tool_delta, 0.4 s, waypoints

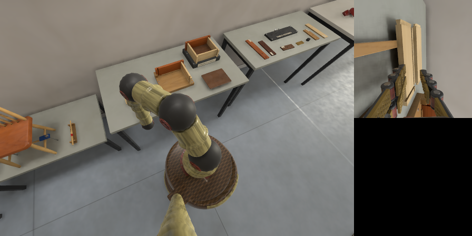R -297 925 605, -38 30 87, -12 -95 28, 29. Base. Camera 992, 0 90 44, 100 0 0

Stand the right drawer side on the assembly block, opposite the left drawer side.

R506474527 B500500500
